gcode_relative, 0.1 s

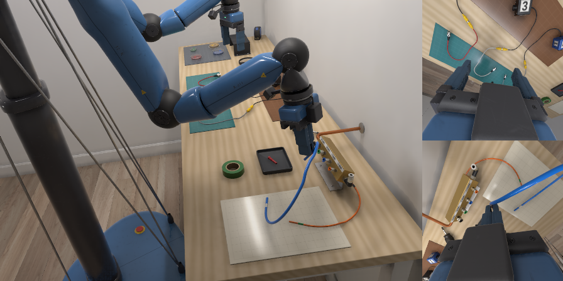R 418 -538 141, 7 -19 -98, -95 -32 0, 4. L 628 103 197, 0 0 -100, 0 -100 0, 94. Base. Camera -64 -1044 623, 36 76 -54, 86 -49 -11

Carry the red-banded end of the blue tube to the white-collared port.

T1 G91 G1 X2.1 Y-5.3 Z8.9 A-2.8 B-1.2 C2.4 S0.0
